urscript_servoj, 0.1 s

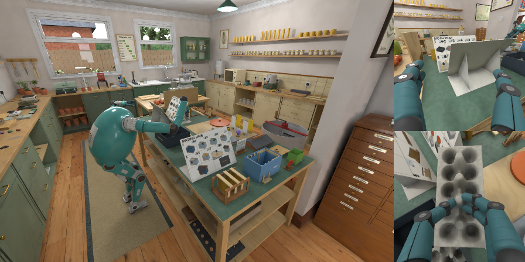R joints 89 60 -15 89 86 -95 75, 624 -202 229, 36 51 -78, 83 -55 2, 8, tips 0 -14 146, 12 12 146, -12 12 146. L joints 13 36 82 125 -68 83 -121, 340 466 240, 88 -47 -7, -47 -88 -6, 126, tips 0 75 145, 12 -74 147, -12 -74 147. Torso joints 367. Base. Camera -289 -1548 792, 56 71 -43, 78 -63 -1
servoj([1.5450, 1.0504, -0.2561, 1.5510, 1.4992, -1.6515, 1.3003]) # right
rq_move(238) # right
set_thumb([0.000, -0.014, 0.146]) # right
set_index([0.012, 0.012, 0.146]) # right
set_middle([-0.012, 0.012, 0.146]) # right
servoj([0.2293, 0.6295, 1.4285, 2.1808, -1.1906, 1.4422, -2.1129]) # left
rq_move(0) # left
set_thumb([0.000, 0.075, 0.145]) # left
set_index([0.012, -0.074, 0.147]) # left
set_middle([-0.012, -0.074, 0.147]) # left
set_torso([0.367])
set_base([0.000, 0.000, 0.0000])

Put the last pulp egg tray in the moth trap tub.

servoj([1.5454, 1.0435, -0.2400, 1.5064, 1.5831, -1.7014, 1.1300]) # right
rq_move(255) # right
set_thumb([0.000, -0.005, 0.142]) # right
set_index([0.012, 0.003, 0.142]) # right
set_middle([-0.012, 0.009, 0.145]) # right
set_base([0.000, 0.000, -0.0001])
